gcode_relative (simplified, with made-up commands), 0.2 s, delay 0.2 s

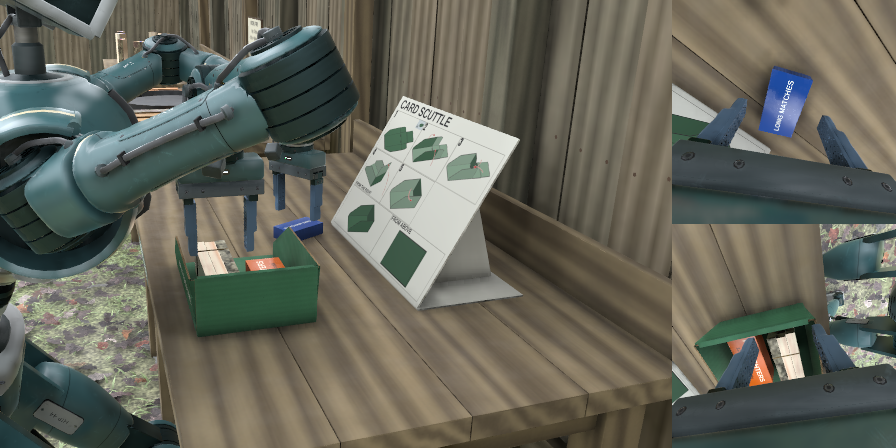R 251 -101 138, -1 0 -100, -100 2 1, 65. L 464 259 57, 1 -1 -100, -49 87 -1, 86. Base. Camera 103 -971 474, 32 89 -33, 94 -33 3

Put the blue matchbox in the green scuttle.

T2 G91 G1 X0.4 Y0.3 Z-0.3
